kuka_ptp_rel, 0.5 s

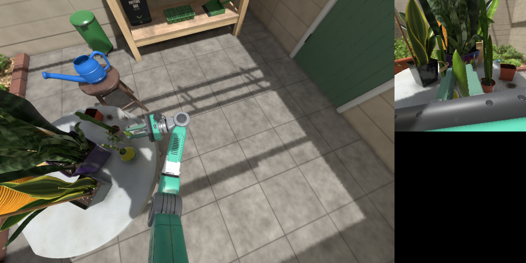R joints 138 -29 -129 72 73 -115 83, 436 296 699, -33 94 7, 93 31 19, 22. Torso joints 15. Camera 256 3 1223, 36 2 -93, 5 -100 0

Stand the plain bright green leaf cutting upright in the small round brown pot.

PTP_REL {A1 7.18, A2 -10.58, A3 -3.82, A4 -18.43, A5 -9.05, A6 2.26, A7 -9.30}
GRIP(19.9)
